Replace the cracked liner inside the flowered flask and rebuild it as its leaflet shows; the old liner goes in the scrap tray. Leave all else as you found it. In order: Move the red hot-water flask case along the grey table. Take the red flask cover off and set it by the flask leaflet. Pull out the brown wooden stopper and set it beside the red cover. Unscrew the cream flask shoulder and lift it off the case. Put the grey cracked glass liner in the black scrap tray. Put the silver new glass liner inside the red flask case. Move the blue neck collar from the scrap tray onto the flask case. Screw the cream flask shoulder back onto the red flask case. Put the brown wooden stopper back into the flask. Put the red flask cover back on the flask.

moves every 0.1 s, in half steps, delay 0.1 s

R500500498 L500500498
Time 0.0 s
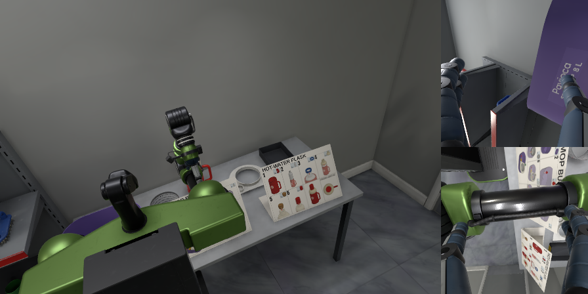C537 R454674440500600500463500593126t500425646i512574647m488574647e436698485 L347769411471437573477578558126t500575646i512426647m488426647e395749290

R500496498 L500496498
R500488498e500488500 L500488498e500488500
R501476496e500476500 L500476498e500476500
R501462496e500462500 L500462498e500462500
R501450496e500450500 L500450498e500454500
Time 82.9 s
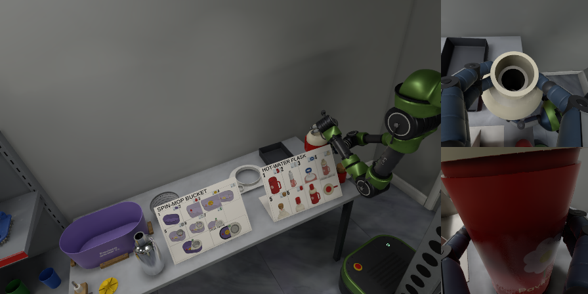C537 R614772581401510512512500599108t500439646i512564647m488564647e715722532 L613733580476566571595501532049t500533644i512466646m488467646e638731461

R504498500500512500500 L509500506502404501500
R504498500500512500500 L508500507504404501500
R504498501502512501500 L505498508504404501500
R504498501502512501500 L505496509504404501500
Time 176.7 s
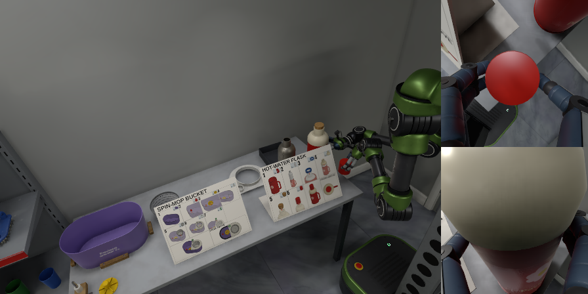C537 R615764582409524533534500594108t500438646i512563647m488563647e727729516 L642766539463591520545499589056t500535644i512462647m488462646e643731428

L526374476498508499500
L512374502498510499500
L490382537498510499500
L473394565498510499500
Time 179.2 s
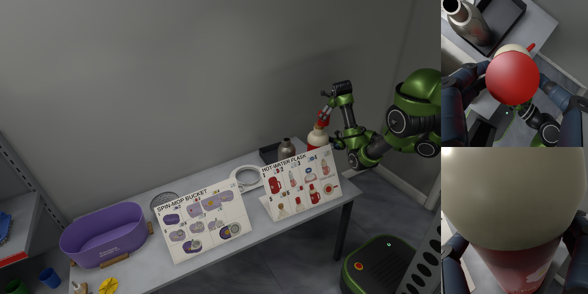C537 R615764582409524533534500594108t500438646i512563647m488563647e727729516 L618711580467591523560501580056t500535644i512462647m488462646e637720492

L486530509
L497536501
L501534498
L501530498
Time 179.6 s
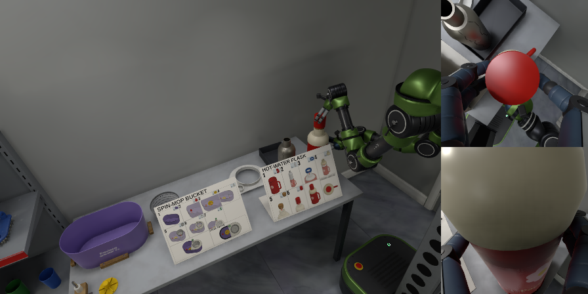C537 R615764582409524533534500594108t500438646i512563647m488563647e727729516 L615717583467591524560501580056t500535644i512462647m488462646e636720490

L501524498
L501514498
hold
hold
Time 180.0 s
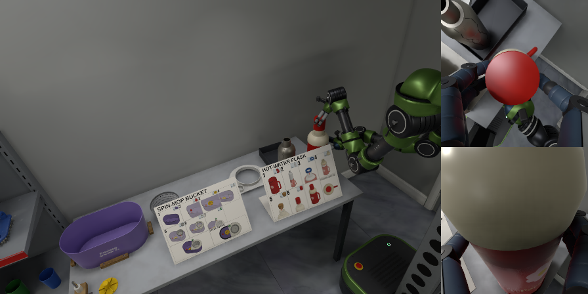C537 R615764582409524533534500594108t500438646i512563647m488563647e727729516 L615720583467591524560501580056t500535644i512462647m488462646e637721488

Lt500468490
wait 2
L501512496
L501526498
L501540496
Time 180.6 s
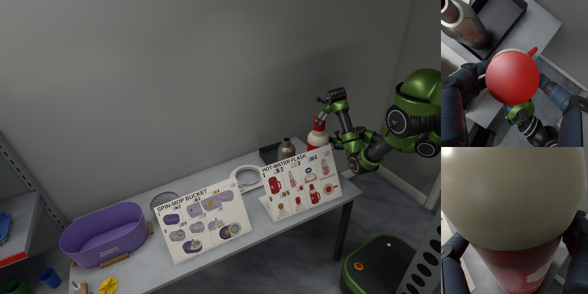C537 R615764582409524533534500594108t500438646i512563647m488563647e727729516 L615722583467591524560501580056t500535644i512462647m488462646e637722487

L501542498
L501538496
L501532498
L501526498
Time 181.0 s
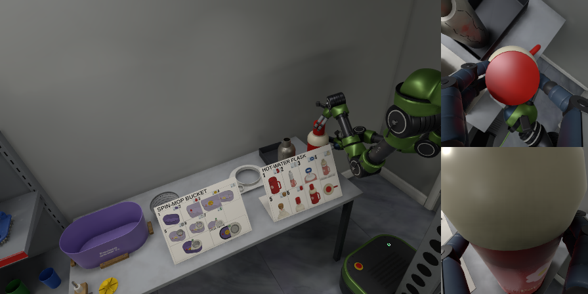C537 R615764582409524533534500594108t500438646i512563647m488563647e727729516 L615728583467591524560501580056t500535644i512462646m488462646e637723484

L501526498
hold
Lt500467488i500528493m500529493
hold
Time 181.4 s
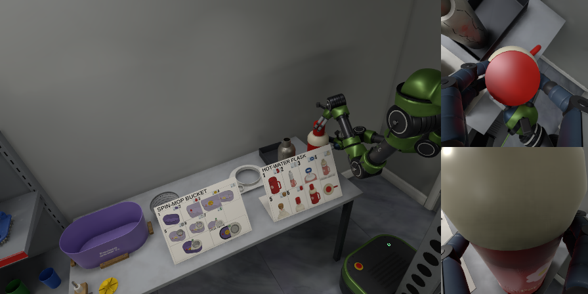C537 R615764582409524533534500594108t500439646i512564647m488564647e727729516 L615729583466591525560501580056t500535644i512462646m488462646e638724483

L501522498
hold
Lt500467489i500530493m500531493
L501518496
L501508496
L501500496
L501494498
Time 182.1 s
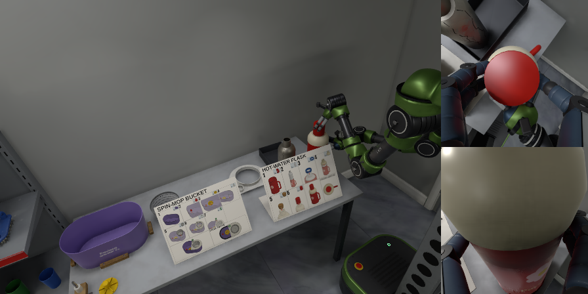C537 R615764582409524533534500594108t500438646i512563647m488564647e727729516 L615729583466591524560501580056t500534644i512462646m488461646e638724484

L501490498
hold
hold
hold
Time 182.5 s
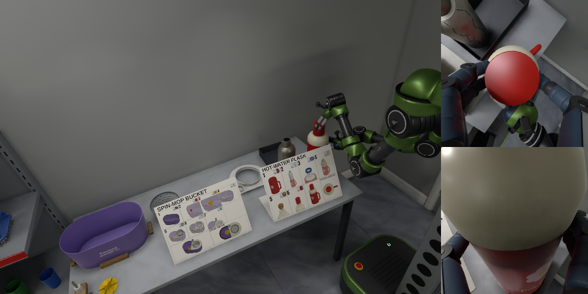C537 R615764582409524533534500594108t500438646i512563647m488564647e727729516 L615728583467591523560501580056t500535644i512462646m488461646e637724484

Rt500520502i500485502m500484502 L501494496t500482496i500515498m500516498
R501498498500498500500t500499500i500500501m500500501 L501498496501498498500t500499500i500501500m500501500
Rt500498500i500501500m500501500 Lt500501500i500499500m500499500
Rt500497500i500502500m500502500 Lt500502500i500497500m500497500
Rt500497500i500503500m500503500 Lt500503500i500496500m500496500
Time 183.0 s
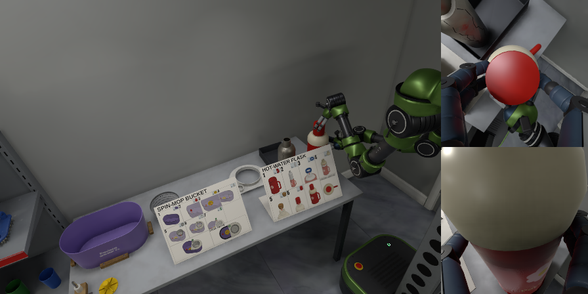C537 R615764582409524533534500594114t500435646i512566647m488566647e727729516 L615728583467592523559501581061t500538644i512460646m488459646e637723484

R503498499t500491500i500507500m500507500 L503498497t500509500i500492500m500492500
R510496495t500491500i500507500m500507500 L504490495t500520500i500485500m500485500
R523494490500502500500t500493500 L509478493500502500500t500522501i500482500m500482500
R546488481 L518454488t500516501i500487500m500488500
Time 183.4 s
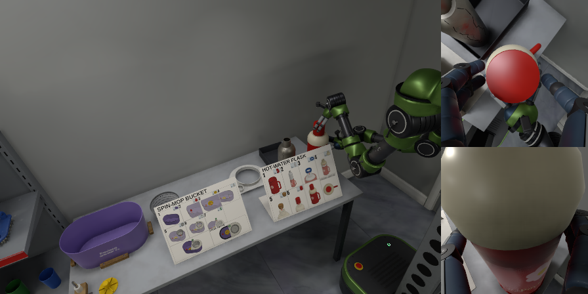C537 R616764581409524533534500594126t500427646i512573647m488573647e727729516 L615727582467592523559500581084t500550645i512450647m488449647e637723484

R568480473 L527430480m500494500
R593474465 L535408475t500502500
R603472460 L539396470
R595474464 L536402473
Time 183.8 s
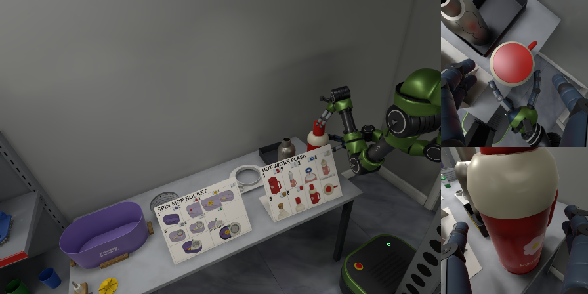C537 R628760577409525533534500594126t500425646i512574647m488574647e734731508 L619716580468592524560500580105t500562646i512440647m488440647e638722487

R576478469 L528422477
R546486481 L517452485
R521494489
L501492496
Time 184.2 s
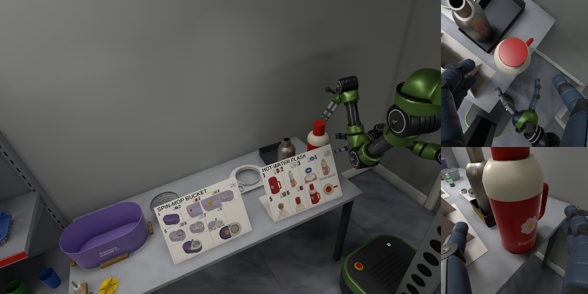C537 R640757573409524533534500594126t500425646i512574647m488574647e743732498 L624703576468592524560500580105t500562645i512440647m488440647e639718494

hold
R501498498
hold
hold
